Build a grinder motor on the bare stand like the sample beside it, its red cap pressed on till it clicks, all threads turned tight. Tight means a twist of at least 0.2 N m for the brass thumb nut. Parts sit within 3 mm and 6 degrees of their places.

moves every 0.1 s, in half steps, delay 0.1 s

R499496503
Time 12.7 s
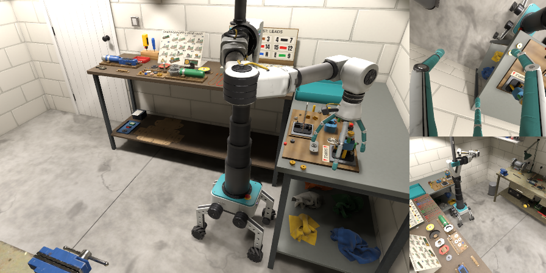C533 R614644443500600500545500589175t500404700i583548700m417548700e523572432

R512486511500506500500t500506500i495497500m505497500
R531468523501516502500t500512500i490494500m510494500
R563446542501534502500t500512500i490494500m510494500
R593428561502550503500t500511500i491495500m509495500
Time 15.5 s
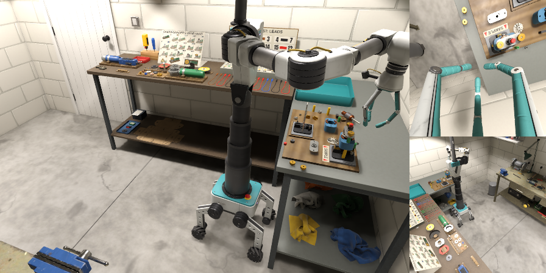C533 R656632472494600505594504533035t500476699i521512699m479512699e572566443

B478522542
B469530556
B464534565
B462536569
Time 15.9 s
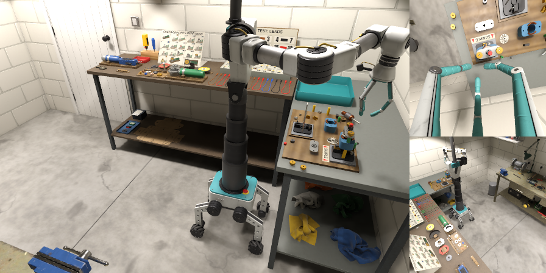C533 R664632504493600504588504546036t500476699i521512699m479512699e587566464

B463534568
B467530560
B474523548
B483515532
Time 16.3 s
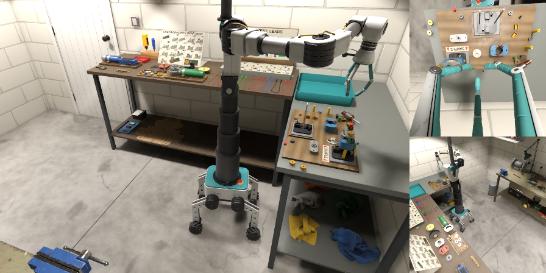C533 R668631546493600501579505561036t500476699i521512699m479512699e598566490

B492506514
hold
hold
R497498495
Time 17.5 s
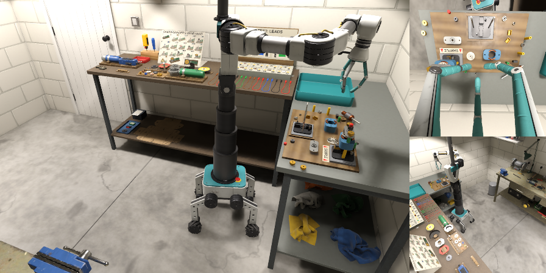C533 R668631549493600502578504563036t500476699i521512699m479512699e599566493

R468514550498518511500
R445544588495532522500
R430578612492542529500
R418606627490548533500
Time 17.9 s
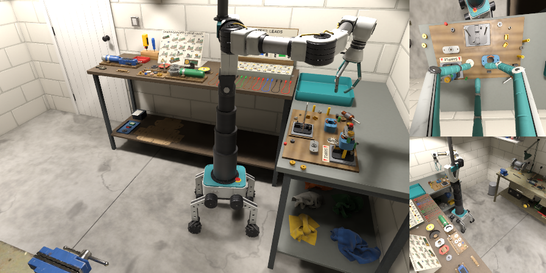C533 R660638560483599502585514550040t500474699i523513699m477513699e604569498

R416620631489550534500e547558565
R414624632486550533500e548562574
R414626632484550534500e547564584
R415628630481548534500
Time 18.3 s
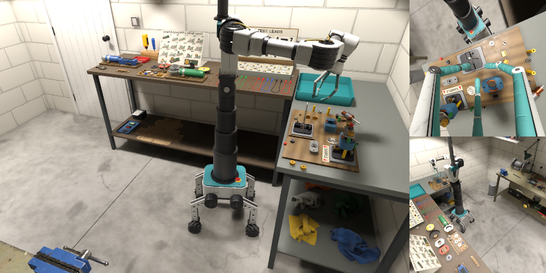C533 R644659582464593501591535522040t500474699i523513699m477513699e612579511

R421626621482544531500
R440626591485534521500
R461622557490522514500
R481604526
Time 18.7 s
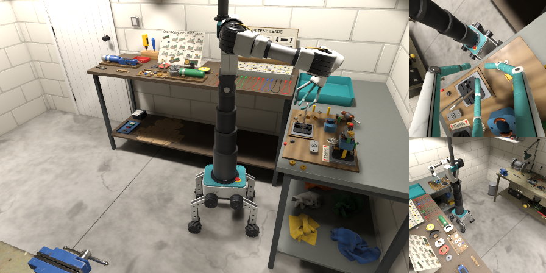C533 R632680599451587502587550498040t500474699i523513699m477513699e617592525

R492582510
R497548502
hold
hold
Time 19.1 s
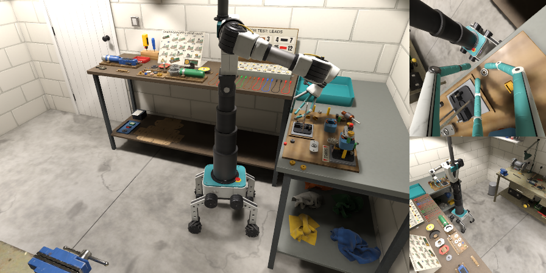C533 R631691600450586502586550497040t500474699i523513699m477513699e616599528

hold
R499498503
hold
R499500503
R502502503
R502506503
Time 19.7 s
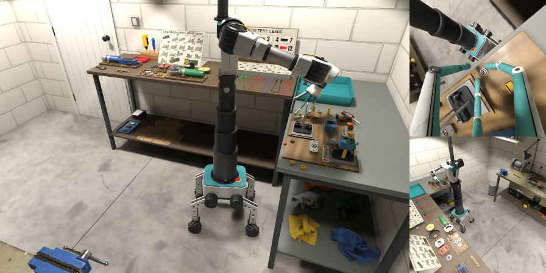C533 R631691600450587502587550497040t500474699i523513699m477513699e616599528

R501508502
R499510503
R498510501
R498512501
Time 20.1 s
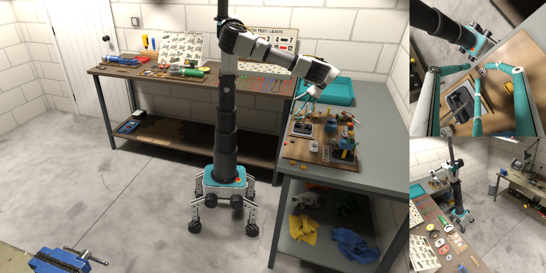C533 R632693600450587502586550497040t500474699i523513699m477513699e616600529

R498512501
R498512501
R498512504e502500506
R498512504
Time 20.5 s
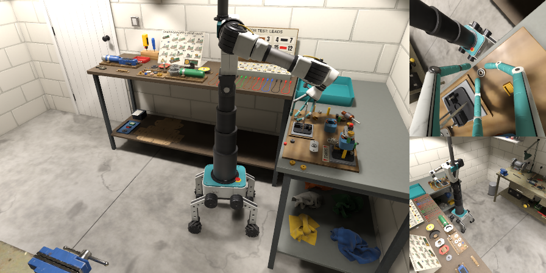C533 R632695600450587502587550497039t500474699i523512699m477512699e616601530

R497498502
R497496502m501502501e498504497
Ri501503501e496510498
Rm501502501
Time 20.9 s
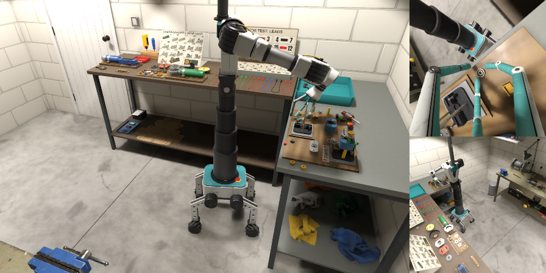C533 R632695600450587502587550497039t500474699i523513699m477513699e616601530

Ri500501500
hold
Rt500502500i498499500m503500500
Rt500507500i494496500m505498500
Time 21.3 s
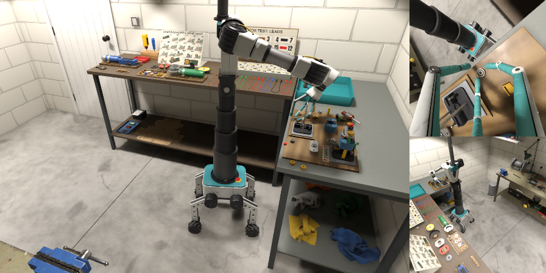C533 R632695600450587502587550497040t500474699i523513699m477513700e615601530

Rt500505500i492495500
R498498504t500505500i496498500m505497500
Rt500504500i497498500m505497500
Rt500503499i497498499m504498499
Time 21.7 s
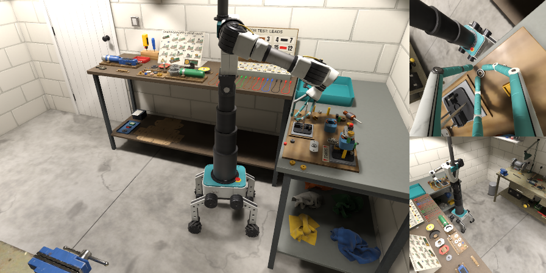C533 R632695600450587502587550497025t500481699i516509699m483510700e615601530

Rt500503499i495497498m505497498
Rt500503499i493497498m506497498
hold
hold
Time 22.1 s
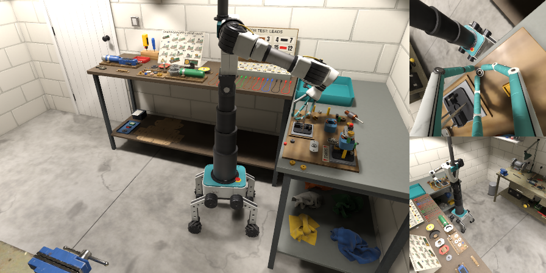C533 R632695600450587502587550497020t500485698i515507699m484508699e615601530

R498496501
R498480501
R498458501
R498426501
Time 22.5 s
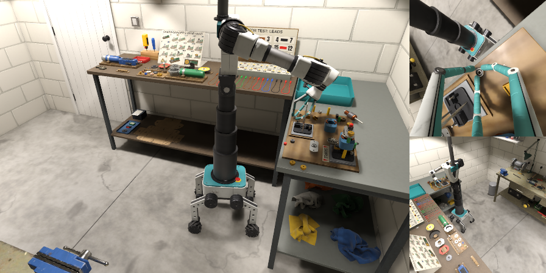C533 R632693600450587502587550497020t500485698i515507699m484508699e616600529

R497400502e507448478
R498382501e509438477
R498376497500502500500e507434474
R498376471500510500500
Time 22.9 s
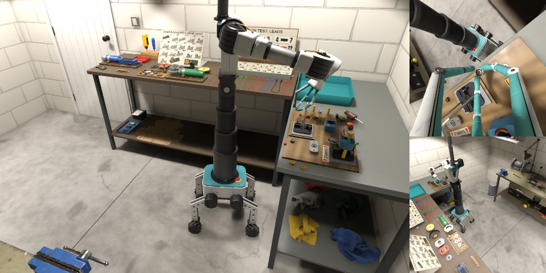C533 R632675600451587502587549497019t500485698i515507699m484508699e617591525

R496376436500520500500
R493380395500530500500
R491390365500538500500
R490428361499542503500e414458372
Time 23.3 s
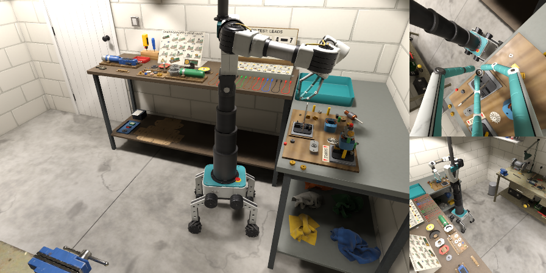C533 R632655586452587510586549484019t500485698i515507699m484508699e609580507

R491476372499538503500e416480393
R493534412499528503500
R495578453
R497606485
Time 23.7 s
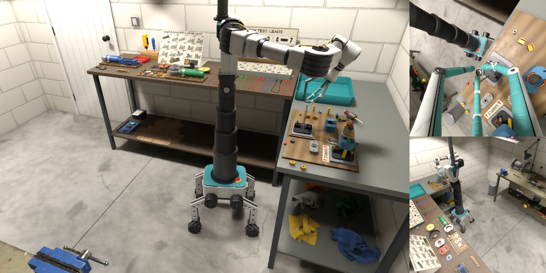C533 R631656568454587519581550468019t500485698i515507699m484508699e598579493

R498618501
R498622504
R498620504e505554518
R498604501
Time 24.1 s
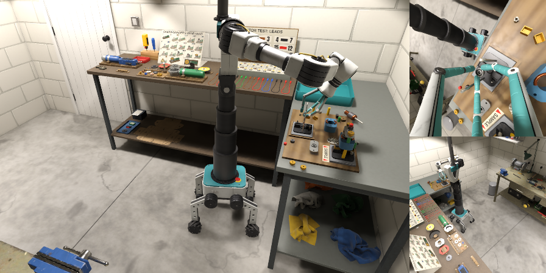C533 R631674568453586519580550468019t500485698i515507699m484508699e598587494

R498580501
R498546501
R498520501
hold
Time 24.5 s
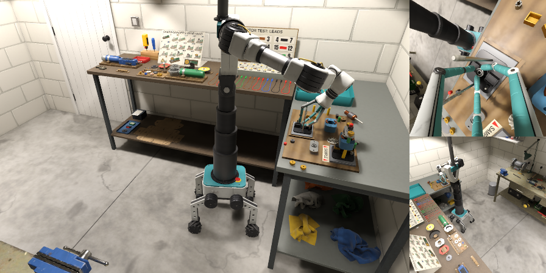C533 R631688568454587519580550468019t500485698i515507699m484507699e599594497

hold
R497498502
hold
R498500501
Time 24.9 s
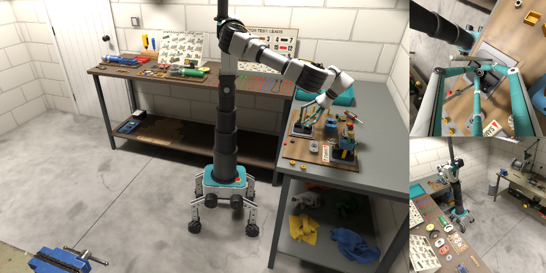C533 R631688568454587519581550468019t500485698i515507699m484508699e599594497

R501502502
R503506501
R501508502
R499508503
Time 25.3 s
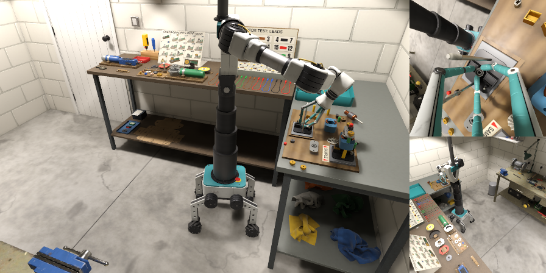C533 R632689567454587519581550468019t500485698i515507699m484507699e599595497

R499506503
hold
hold
hold
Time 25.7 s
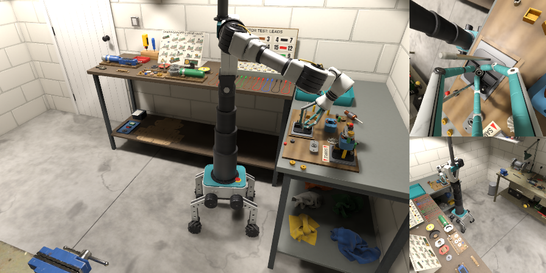C533 R632690568454587519581550468019t500485698i514507699m484507699e599595498

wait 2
R497496502t500499500i497500499m503500499
Rt500495501i502503500m499503500
R498494501501500502500t500492501i505504500m496504500
R503488501504500509500i505504501m496504500
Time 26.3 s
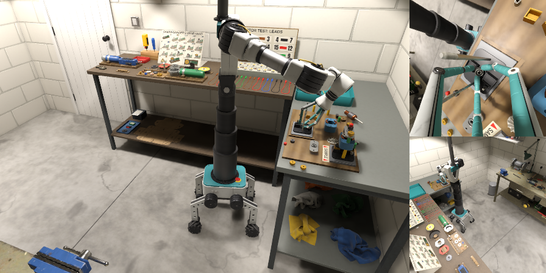C533 R631690568454587519581550468025t500481699i517509699m483509699e599595498

R507480500506500517500
R506482501505500516500
R502488503504500509500
hold
